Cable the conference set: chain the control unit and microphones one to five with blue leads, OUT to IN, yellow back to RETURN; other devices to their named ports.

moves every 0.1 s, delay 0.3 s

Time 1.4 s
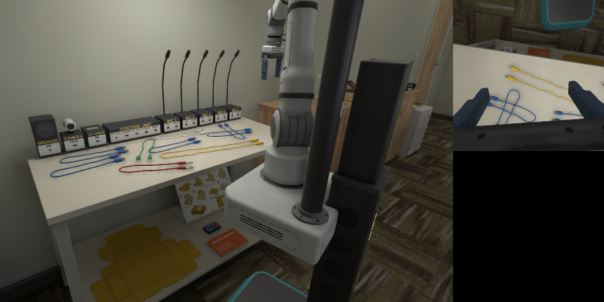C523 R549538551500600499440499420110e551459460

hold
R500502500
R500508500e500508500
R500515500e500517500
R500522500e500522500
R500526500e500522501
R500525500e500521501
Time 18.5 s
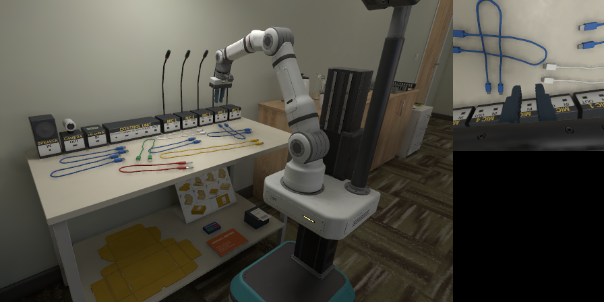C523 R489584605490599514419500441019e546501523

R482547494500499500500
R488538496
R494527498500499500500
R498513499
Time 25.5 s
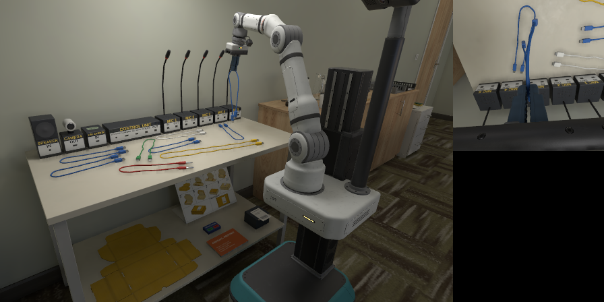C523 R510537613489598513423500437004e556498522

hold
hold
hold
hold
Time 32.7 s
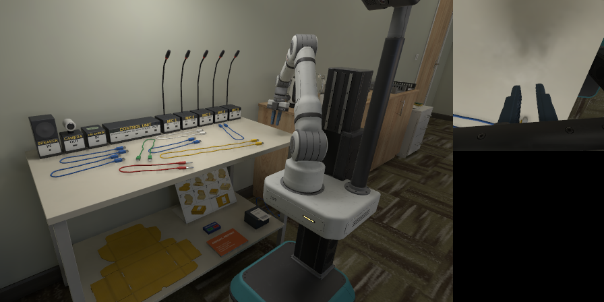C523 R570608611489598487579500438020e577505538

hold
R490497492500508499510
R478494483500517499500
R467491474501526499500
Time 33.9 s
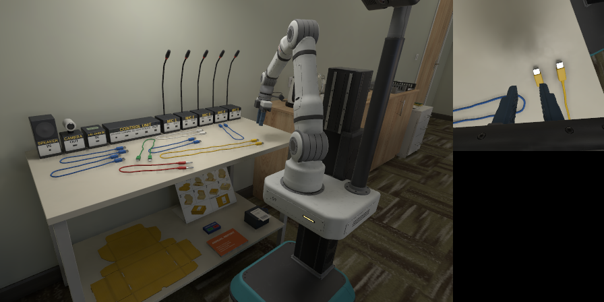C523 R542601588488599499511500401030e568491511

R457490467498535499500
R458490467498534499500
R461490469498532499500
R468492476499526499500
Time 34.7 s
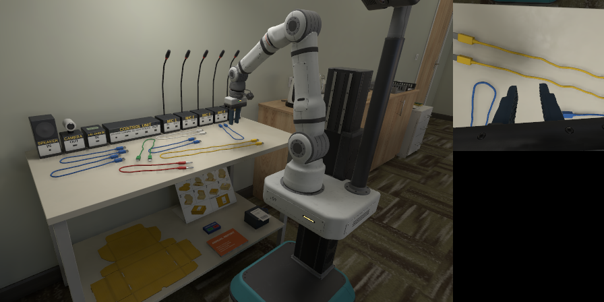C523 R510593561497600505427501432030e562487496

hold
hold
hold
B498500500
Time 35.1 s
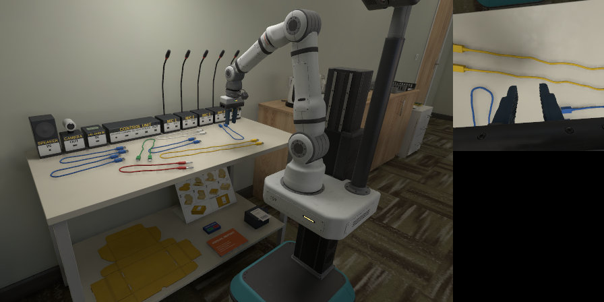C523 R508593560497600504423500436030e562487496

B493500500
B488500500
B484500500
B480500500
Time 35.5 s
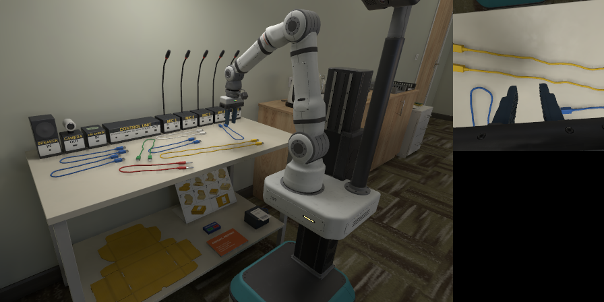C523 R508593560497600504423500436030e563487497

B475500500
B471500500
B467500500
B463500500
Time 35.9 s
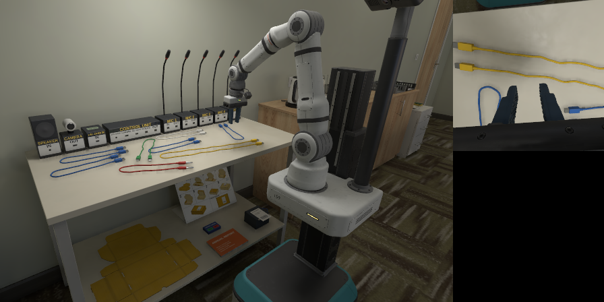C523 R514593565497600504423500436030e570487502

B459500500
B456500500
B453500500
B450500500
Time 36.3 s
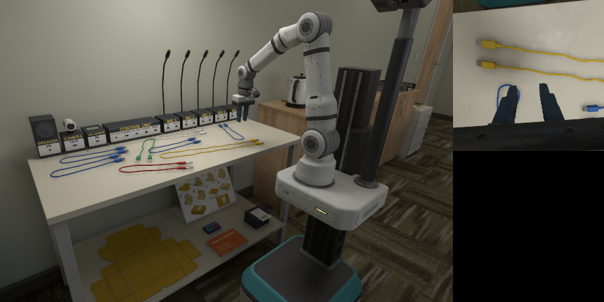C523 R525593575497600504423500436030e582487512

B448500500
B447500500
B445500500
B444500500
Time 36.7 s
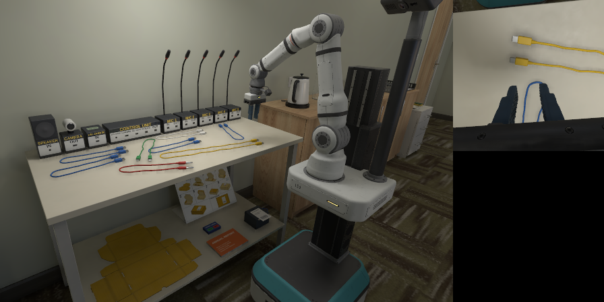C523 R544593590496600504423500436030e598487526

B443500499
R500500500 B443500499
B443500499
B444500499
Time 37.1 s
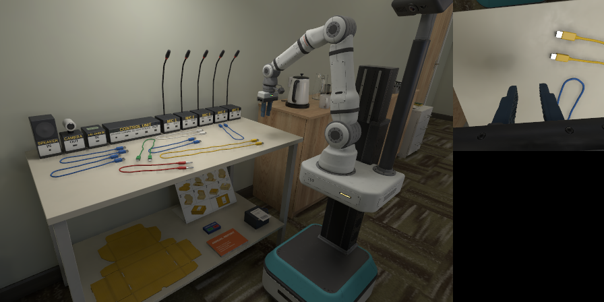C523 R562593605496600504423500436030e616487541

B445500499
B446500499
B448500499
B450500499
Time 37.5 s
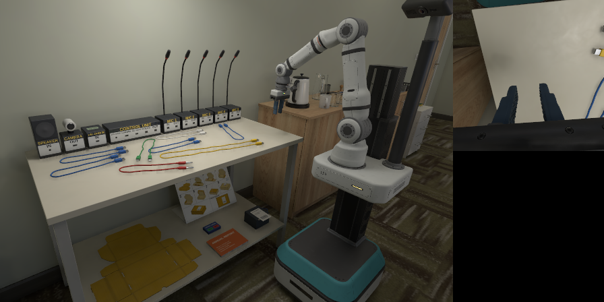C523 R581593621496600504423500436030e635487557

B452500499
B455500499
B459500499
B462500499
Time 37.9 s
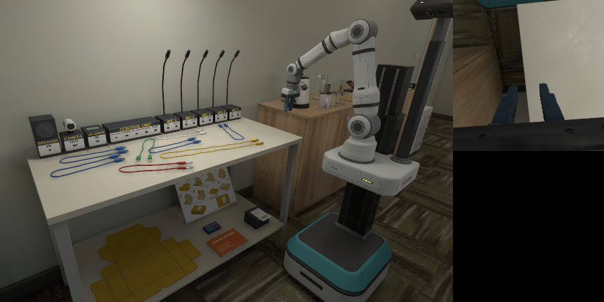C523 R597593635496600504423500436030e651487571

B466500499
B470500499
B474500499
B479500499
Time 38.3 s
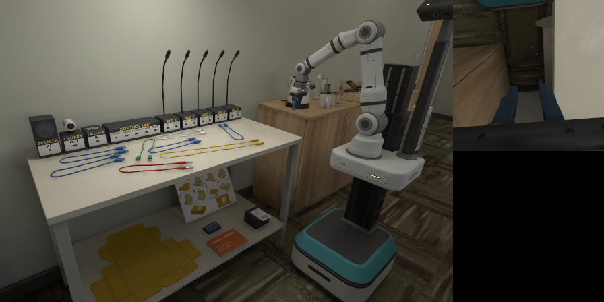C523 R610593646496600504423500436030e664487582

B483501499
B488501499
B493501499
hold
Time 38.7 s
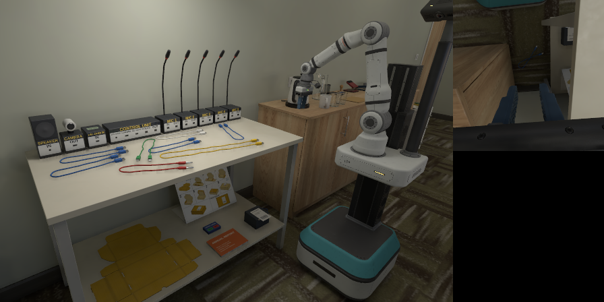C523 R617593652496600504423500436030e671487588

hold
B500500500
R500501500
R500503500e500503500
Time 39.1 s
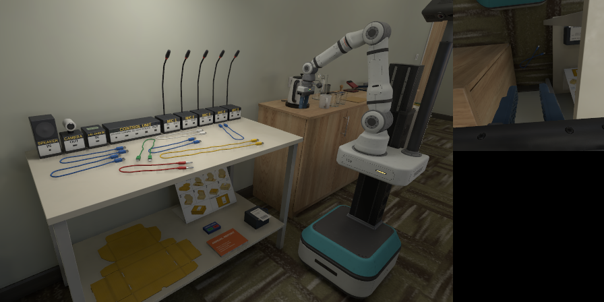C523 R619593653496600504423500436030e673487589

R500507500e500508500
R500510500e500511500
R500513500e500514500
R500517500e500518500
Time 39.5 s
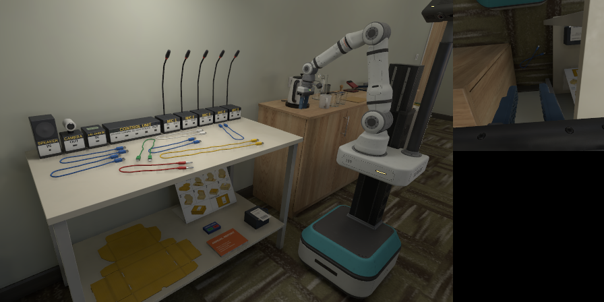C523 R619595653496600504423500436030e673489589

R500521500e500521500
R500523500e500522500
R500525500e499522501
R500525500e499522502
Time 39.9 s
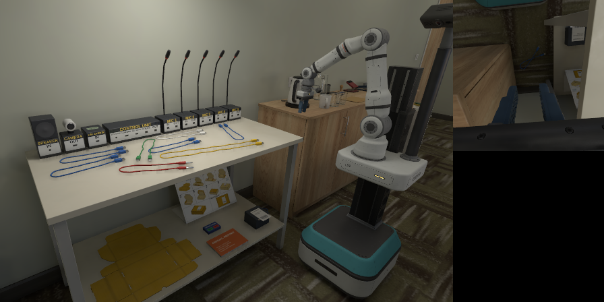C523 R619602653496600504423500436030e673496589

R500524500e499521501
R500521500e500521500
R500520500e501521499
R500520500e501521499
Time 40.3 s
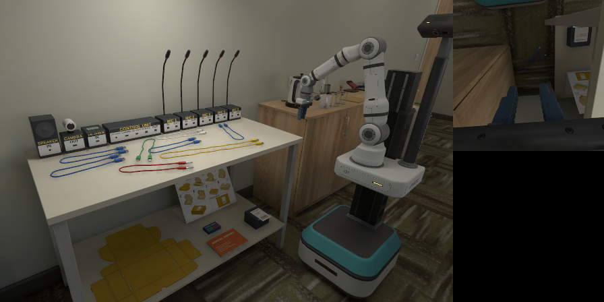C523 R619613653496600504423500436030e672506590

R500521500e500521500
R500520500e500521500
R500520500e500521500
R500519500e500521499
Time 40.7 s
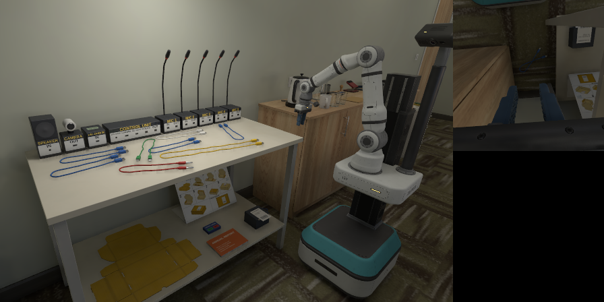C523 R619623653496600504423500436030e672515590

R500521500e500521500
R500521500e500521500
R500522499e500521500
R500521499e500521500
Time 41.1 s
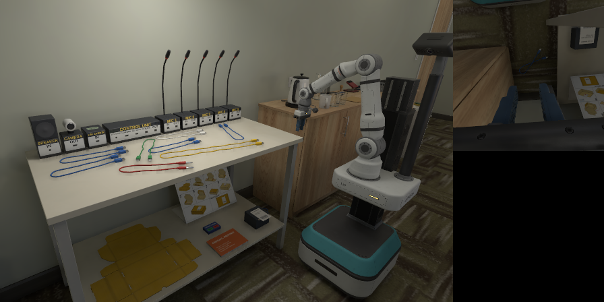C523 R619631653496600504423500436030e672524590

R500520500e500521500
R500519501e500521500
R500521500e500521500
R500521500e500521500
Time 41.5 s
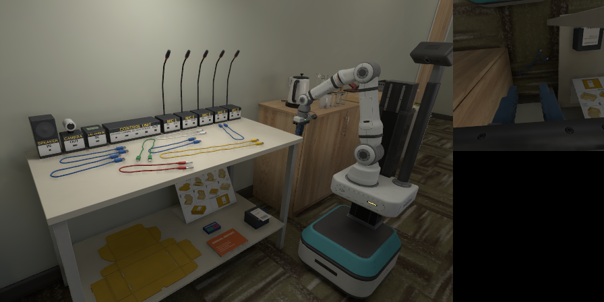C523 R619640653496600504423500436030e672533590

R500520500e500521500
R500521500e500521500
R500520500e500521500
R500521500e500521500
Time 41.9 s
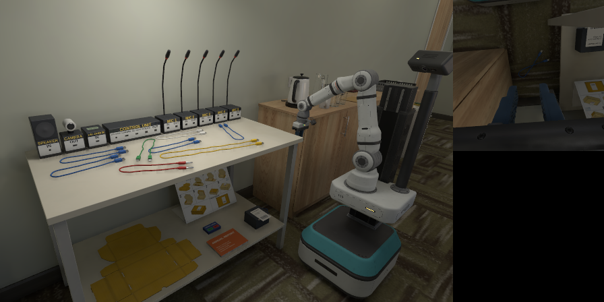C523 R619649653496600504423500436030e672542590

R500521500e500521500
R500522500e500521500
R500521500e500521500
R500520500e500521500
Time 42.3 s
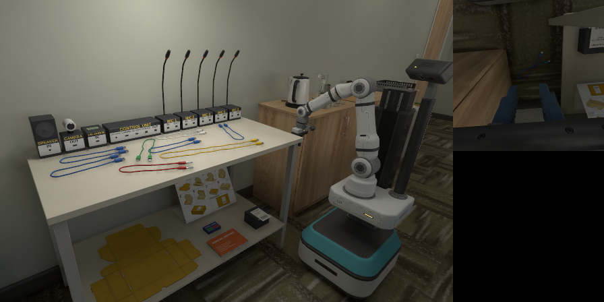C523 R619659653496600504423500436030e672551590

R500520500e500521500
R500520500e500521499
R500521500e500521500
R500520500e500521500
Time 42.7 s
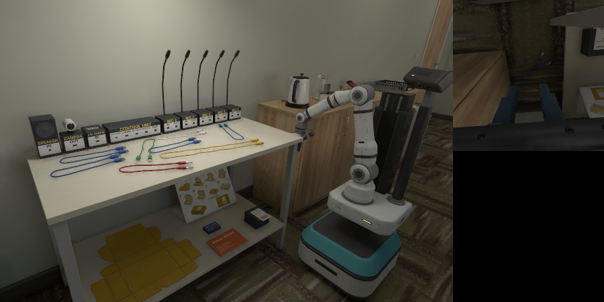C523 R619667653496600504423500436030e672560590

R500521500e500521500
R500521499e500521500
R500520499e500521500
R500517500e501520499
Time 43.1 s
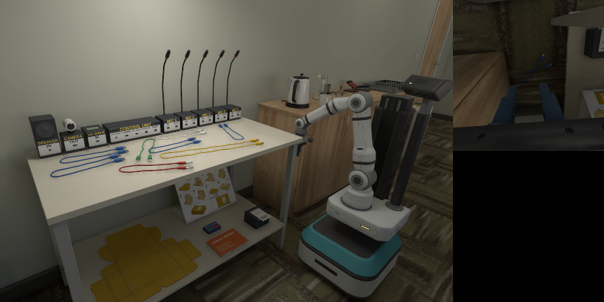C523 R619678653496600504423500436030e672570590

R500514500e502520498
R500511500e501515498
R500507500e500508500
R500504500e499503501
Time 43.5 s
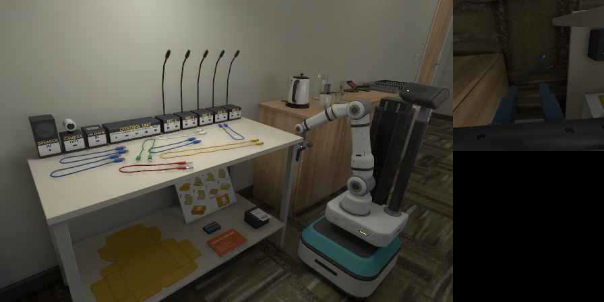C523 R619684653496600504423500436030e673578589

R500502500
hold
hold
R496512507501502501496
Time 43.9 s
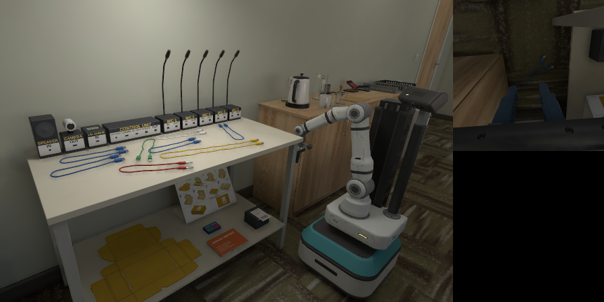C523 R619686653496600504423500436030e673580589

R491525514502504502500
R487537520503505502500
R485543524504506503500
R484547527505507503500
R484547527505507503500
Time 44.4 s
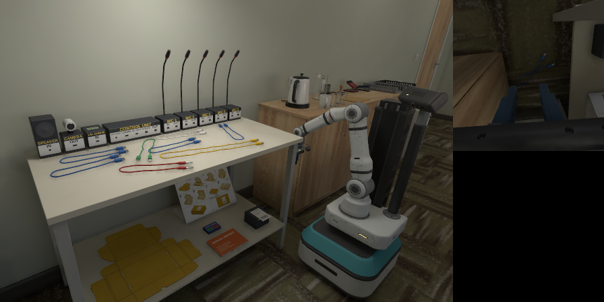C523 R615695658495600507420500440026e667583596

R483547527505507503500
R483547527505507503500
R483547527505507503500
R483547528506507503500
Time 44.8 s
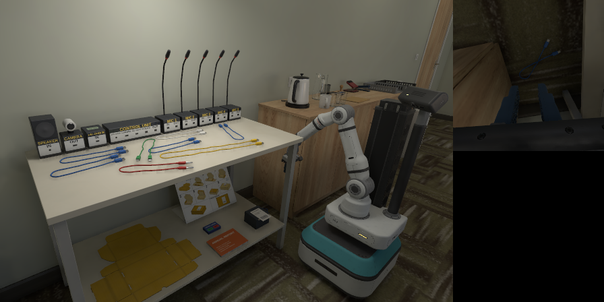C523 R609713668492599513415500447026e655592611

R483547528506507502500
R483547527505507502500
R483547526505508503500
R484546525505508502500
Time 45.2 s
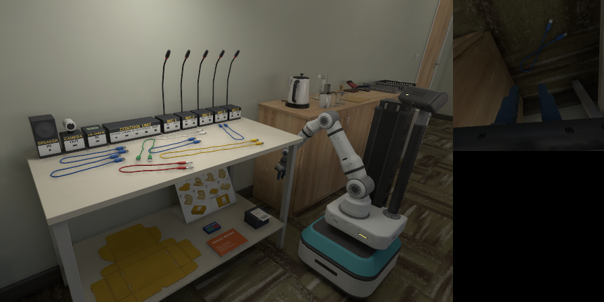C523 R602733680490597521410500456026e644605624

R485546525505508502500
R486546524505509502500
R487546523505510501500
R488545523505510501500
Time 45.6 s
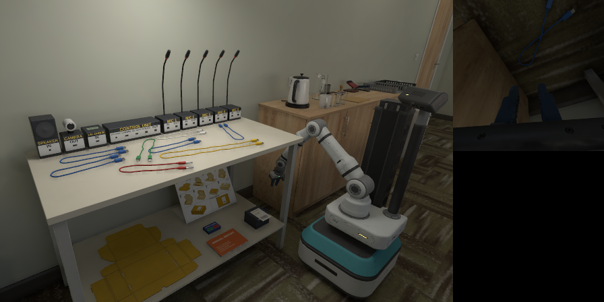C523 R594754690490595528406500467026e634623635

R489544522505511501500
R489543522504511501500
R489543521504511501500
R490543520504512500500
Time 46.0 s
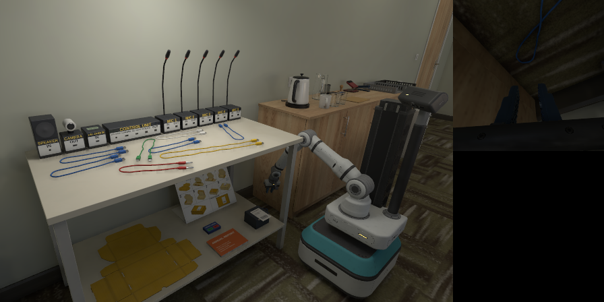C523 R589774700493593535402500481026e626643642

R491543519504512500500
R492541517503512500500
R494534514502510500500
R496525511502508500500
